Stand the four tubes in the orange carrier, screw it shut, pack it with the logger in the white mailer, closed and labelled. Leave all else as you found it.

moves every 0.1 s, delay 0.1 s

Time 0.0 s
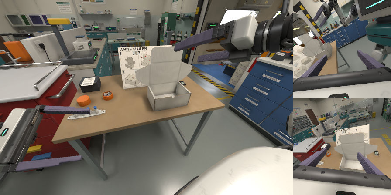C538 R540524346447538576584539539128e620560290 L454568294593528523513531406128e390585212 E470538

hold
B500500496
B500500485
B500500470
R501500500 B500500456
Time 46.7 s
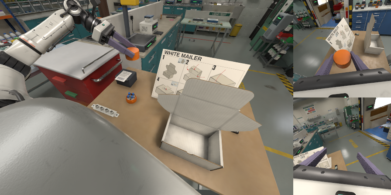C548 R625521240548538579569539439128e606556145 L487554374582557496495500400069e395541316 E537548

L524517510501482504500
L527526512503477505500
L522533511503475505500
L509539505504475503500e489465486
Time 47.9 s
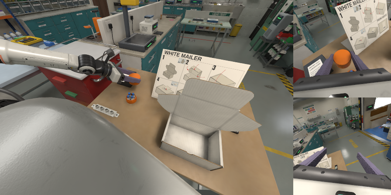C548 R625521240548538579569539439128e606556145 L485593371566559547556505417069e386519302 E537548

L490527485498496497500
L491520480498497498500
L491513476e488511480
L493507482e492508484
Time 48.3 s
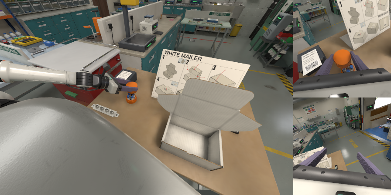C548 R625521240548538579569539439128e606556145 L481603364566557549560500420069e381528297 E537548

L497503492
L499502497
hold
hold
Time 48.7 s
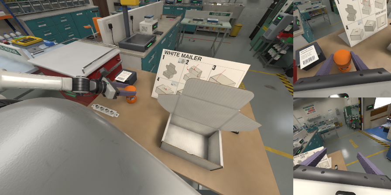C548 R625521240548538579569539439128e606556145 L479605359565557549560500420069e378530292 E537548

hold
L500505500
L500511499
L500512499
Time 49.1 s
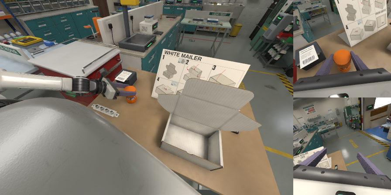C548 R625521240548538579569539439128e606556145 L479606359565557549560500420069e378531293 E537548

L500511500
Re500500500 L499511500e499512499
L500509500
L500507500
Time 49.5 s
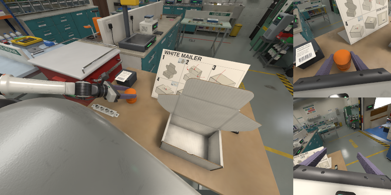C548 R625521240548538579569539439128e606556145 L479611359565557549560500420069e378536293 E537548

L500506499
L500504500
hold
hold
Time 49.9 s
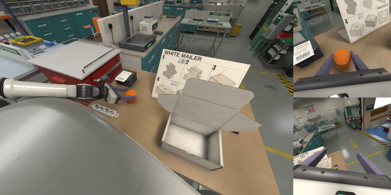C548 R625521240548538579569539439128e606556145 L479614359565557549560500420069e378538293 E537548

hold
hold
L500500500500500500517
hold
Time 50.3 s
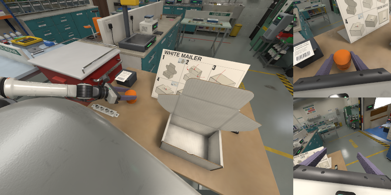C548 R625521240548538579569539439128e606556145 L479614359566557549560500420069e379538293 E537548

hold
hold
L500500500
L499500501498499503500
